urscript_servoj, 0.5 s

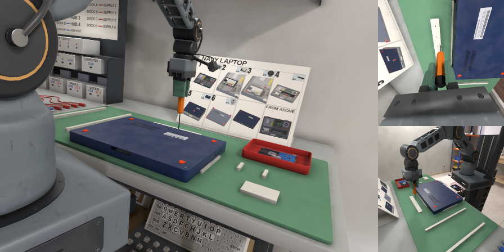R joints -19 49 65 0 66 -88, 612 186 141, 0 0 -100, -96 -29 0, 18. Torso joints 540. Base. Camera -9 -317 257, 78 57 -27, 61 -78 12
servoj([-0.3236, 0.8547, 1.1344, 0.0018, 1.1480, -1.5434])
rq_move(207)
set_torso([0.540])
set_base([0.000, 0.000, 0.0000])

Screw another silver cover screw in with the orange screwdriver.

servoj([-0.3239, 0.8428, 1.1212, 0.0017, 1.1730, -1.5431])
rq_move(232)
set_base([0.000, 0.000, -0.0001])
